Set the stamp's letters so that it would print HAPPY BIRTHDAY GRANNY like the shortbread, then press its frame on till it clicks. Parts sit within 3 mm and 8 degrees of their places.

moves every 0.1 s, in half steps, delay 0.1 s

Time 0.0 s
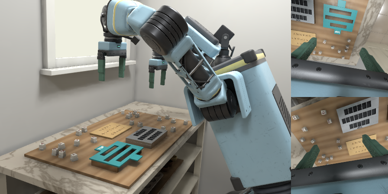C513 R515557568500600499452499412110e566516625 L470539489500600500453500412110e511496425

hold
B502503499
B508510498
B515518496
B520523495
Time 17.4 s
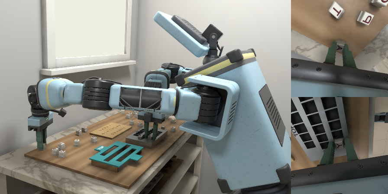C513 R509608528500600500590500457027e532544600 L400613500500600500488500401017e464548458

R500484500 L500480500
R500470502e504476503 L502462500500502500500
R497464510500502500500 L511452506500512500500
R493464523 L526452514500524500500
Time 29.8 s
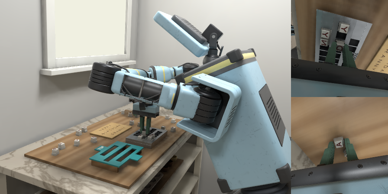C513 R491612630499600499445499417027e567546640 L503606537500600500409500542017e466535471

L500514500
L500512500
hold
L500502500
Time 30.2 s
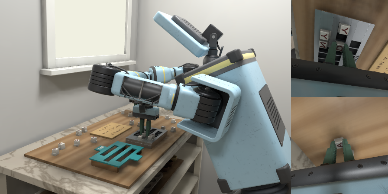C513 R491612630499600499445499417017e567547640 L503609537499600500409500542017e466537471

R498500500500500500495
hold
R500500500
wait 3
L500502500500500498510
hold
hold
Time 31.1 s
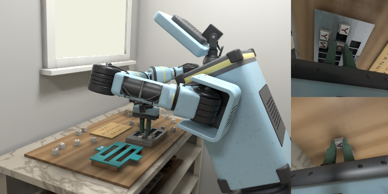C513 R491612630499600499445499416017e567547640 L503609537500600500409500542023e466537471

hold
R500488500 L500492500
R500470500 L500476500
R501456494500494500500 L494464497500494500500
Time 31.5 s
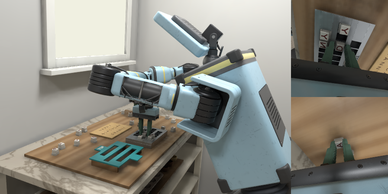C513 R491611630499600499445499416017e567547640 L503608537500600500409500542027e466537471

R504452484500482498500 L485462492500484500500
R512452461500468498500 L462472481500468500500e500478460
R518458432500452500500 L432484466500450500500
R525470409500444500500e502478498 L410494451500440500500
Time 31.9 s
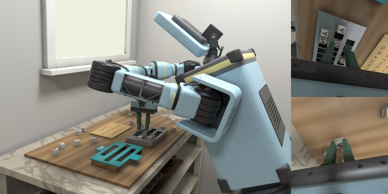C513 R492602626500600499456499410017e568542640 L499601535500600500405500531027e466533466

R529486393500442498500e497484495 L393498442500438500500
R533496383498440498500e485488490 L383500439500438500500
R533502379498440498500 L381502439498438500500
R533500381498440500500 L381500439498438502500
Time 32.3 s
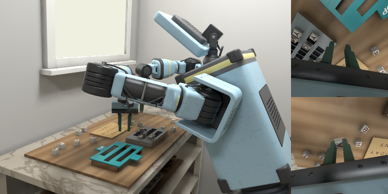C513 R500597601500600500504500400017e565538638 L474600521501600500402501480027e467534443

R535502382498440500500 L384502437500440502500
R533500381500440500500 L383500439500440502500e511508453
R533500381500442500500e449490458 L381500439500438500500e508504469
R533500381498442500500e444490452 L381504439500438500500e505508478
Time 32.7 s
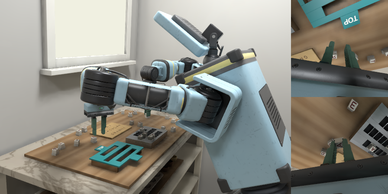C513 R506598578500600500542500409017e559538634 L452600509500600500418500443027e469537434

R533500381498440498500 L381510439500438502500e502512488
R530504391500442498500 L391518444500440502500e498512500
R525510407500444500500 L408526453500442502500
R520512432498454500500 L432526466498454502500
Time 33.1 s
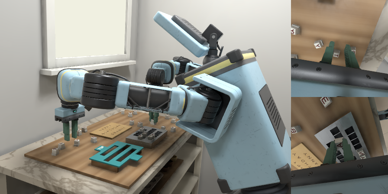C513 R513598553501600501577500436017e547537622 L427602495501600500452501412027e469539431

R512516457498470500500 L456522480498468500500
R505512478498484500500 L477514493500482500500
R503506492
hold
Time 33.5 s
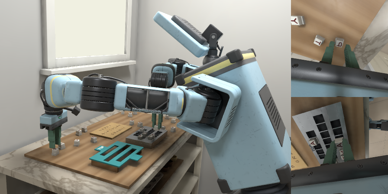C513 R516601542501600500590499457017e541539615 L417607490501600500477500403027e468542433

hold
L500500500
R498508500 L500508500
R496520499 L500520500
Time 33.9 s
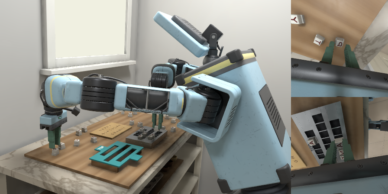C513 R516601542501600500590499457017e541539615 L417607490500600500477500403027e468542433

R496524499 L502526502
R498518500 L500522500
R500514500 L500514500
R500514500 L500506500
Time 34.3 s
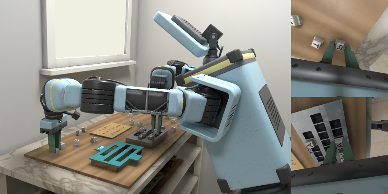C513 R516605542501600500590499457017e540542615 L417612490500600500477500403027e468544434

R500514500 L500502500500500502486
R500514500
R500510500 L500500500500500500500
hold
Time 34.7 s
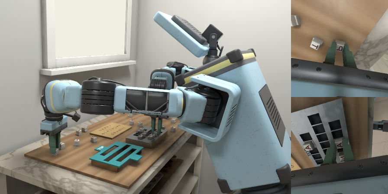C513 R516608542501600500590499457017e540544615 L417613490500600500477500403017e468544433

hold
L500500500500500500495
hold
hold
R500502500500500500510
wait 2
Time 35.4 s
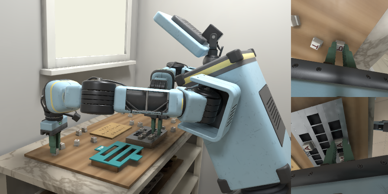C513 R516608542501600500590499457024e540544615 L417613490500600500477500403017e468544433

hold
R500492500 L500490500
R500476500e502478498 L500470500
R497466508500498500500 L505456505500506500500
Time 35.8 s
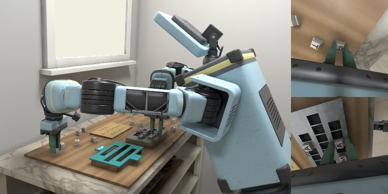C513 R516608542501600500590499457027e540542615 L417611490500600500477500403017e468543433

R495462518500494500500 L515450510500516500500
R490472539500486500500 L531454521500528500500
R482482568500480500500 L553456538500542500500e504476499
R477494594500476500500 L573470553500552500500e501478506
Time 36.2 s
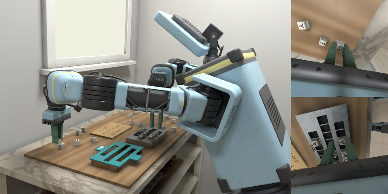C513 R515601546501600500593499462027e543539618 L420602492500600500466500406017e469540432

R470498611500476500500 L588486563498556498500e498488514
R469500621500476500500 L596496566500554498500e495494520
R466500624500476500500 L598500566500554500500e494492525
R468500623502474500500 L596500566500554500500e493490535
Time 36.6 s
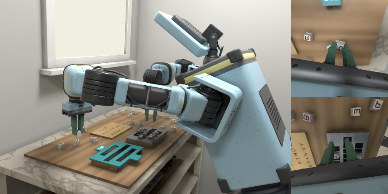C513 R508600569501600499598499479027e555541631 L438598505500600500432500427017e469537435

R468502623502474500500 L598500566500554498500e492490543
R466500623500474500500 L597500568500554498500e492488553
R467500621500476500500 L595500568500554498500
R469502621502476500500 L596502566500554500500
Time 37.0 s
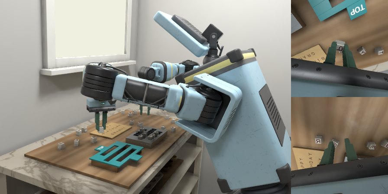C513 R500600599501600499600499500027e566544639 L461598522500600499406500465017e467534447

R467498621502474502500e515498508 L596498566502554500500
R466502623500474502500 L598500566500554498500
R466508623502474502500 L596500566500554498500
R470520613502476500500 L588506563500554500500e508498584
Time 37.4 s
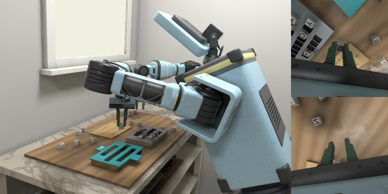C513 R494600622500600499599500516027e568544641 L479598535500600500400500499017e466533459

R472524595502476500500 L575510553502552500500e510502572
R478524570502480500500 L555516538500542498500e509506554
R486520542502486500500 L535516523500528498500
R491514521 L518512513500514500500
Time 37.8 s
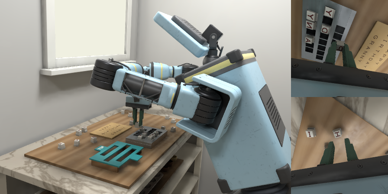C513 R489605643501600500595499532027e565548639 L495600546500600500407500536017e468533475

hold
R498502500500498502500
L498500500502500500500
R500500500500500500500
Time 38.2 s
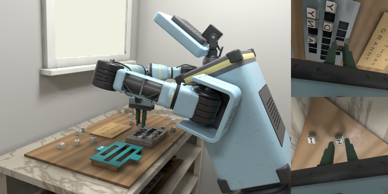C513 R488607646500600500594500535027e564549638 L498601548500600500409500542017e468534478

hold
hold
R501512496500498500500 L500512500
R501524494 L502522500
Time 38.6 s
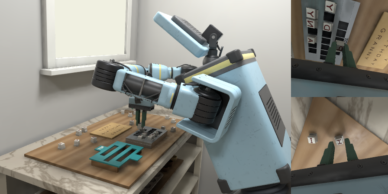C513 R488607646500600500594500535027e564549638 L497602548500600500409500542017e468534477

R501528496500498500500 L502522500
R500520500 L500516500
R500510502 L500514500
R500504500500500500486 L500514498
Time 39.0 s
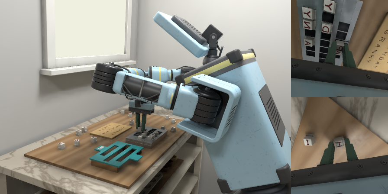C513 R488612645500600500593500537027e564552638 L498606548500600500409500542017e468536478

L500514500
L500512500
L500508500
hold
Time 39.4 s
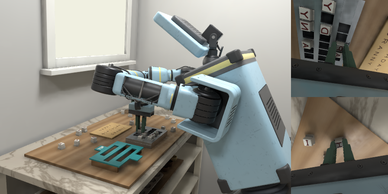C513 R488612645500600500593500537017e564552638 L498609548500600500409500542017e467538478

R500500500500500500495
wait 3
L500502500500500500510
hold
hold
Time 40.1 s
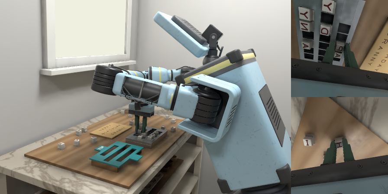C513 R488612645500600500593500537017e564552638 L498609548500600500409500542027e467538478

hold
R500490502 L500490500
R500472502e500480500 L500476500
R501456494500504500500 L496466501
R503448482500508500500 L488462500
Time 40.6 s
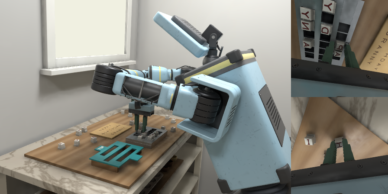C513 R488610645500600500593500537017e564550638 L498607548500600500409500542027e468537478

R506452460500514500500 L469470504500498500500
R511458435500522500500 L449484507e499492490
R515470409500528500500 L430494510e498500488
R517486391500528500500 L415498512e497504492
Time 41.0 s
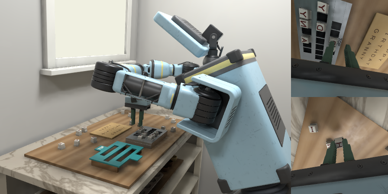C513 R489599637500600500596500526017e566545639 L491601549500600500409500541027e468535476

R521502382498528498500 L410502511
R517498381498528500500 L407498513500498500500
R519502379498528498500 L407502513
R519498379498528500500e472492482 L407500513
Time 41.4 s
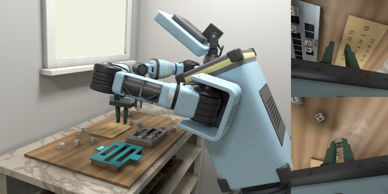C513 R493598613500600501600500506017e565543639 L472600551501600500409501541027e467537474

R519500381500530500500e467488477 L407500513e504508517
R519500381500530500500e460488470 L407500513502498502500e505506523
R519498381498528500500e457488464 L407502515e506508531
R519500381498528500500e453488459 L407512513
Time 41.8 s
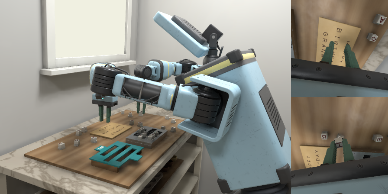C513 R497597587500600501599500484017e558541633 L452600553501600500408501540027e467539478

R517504391500528500500 L415520512
R515508407500528500500 L428524512500498502500
R512514431498522500500 L446526509
R508516459498514500500 L467522507
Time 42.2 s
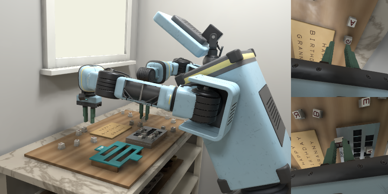C513 R501598564500600501593500464017e548539624 L434604556501600500408501539027e469544487

R503512478500508500500 L483516504
R501506492500504500500
hold
hold
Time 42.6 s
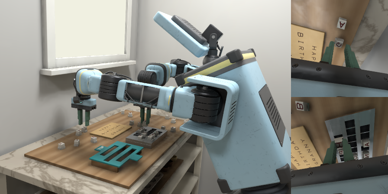C513 R503601557501600500591500458017e545540621 L429607556500600500408500539027e471547491

R500500500
R498506500 L500508502500502500500
R496520497 L501520504
R496524499 L503526505500504500500
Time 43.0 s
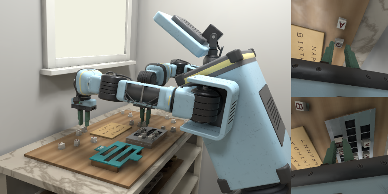C513 R502602557501600500591499458017e545541621 L430608556500600500408500539027e471548491

R498520500 L502522502
R500514500 L500514500
R500512500
R500512500 L500502500500500500486
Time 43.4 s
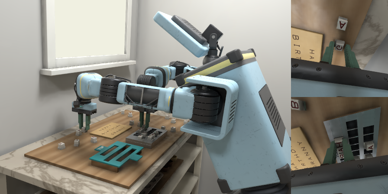C513 R502606557501600500591499458017e545543621 L430612557500600500409500541027e471550492

R500514500
R500512500
hold
L500502500500500500495
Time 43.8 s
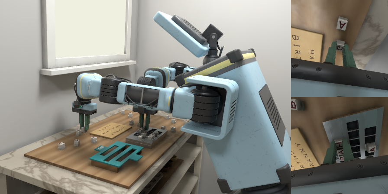C513 R502608557501600500591500458017e545545621 L430612557500600500409500541017e471550492

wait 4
R500504500500502500510
hold
hold
hold
